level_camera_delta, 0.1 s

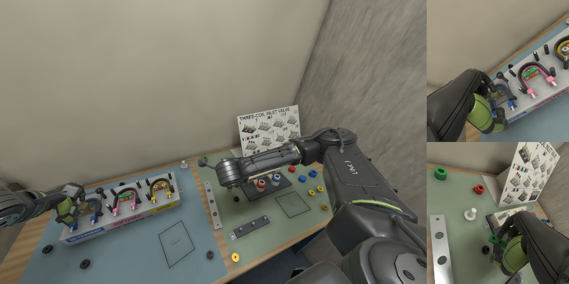R 82 509 361, 0 100 0, 50 0 87, 3, tips 17 33 106, 19 59 108, 7 45 64, -10 42 58, -22 41 52. L -417 441 227, 0 100 1, 37 1 -93, 21, tips 17 -22 106, 17 -72 108, 7 -44 74, -10 -40 66, -21 -39 59. Base. Camera 1453, 0 61 79, 100 0 0

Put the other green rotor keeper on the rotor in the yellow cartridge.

R434492503501479500497t500503499i500496499m500500500r500500500l501499501 L500500500500500500501t500500500i500500500m500500500r500500499l500500499 B500500500
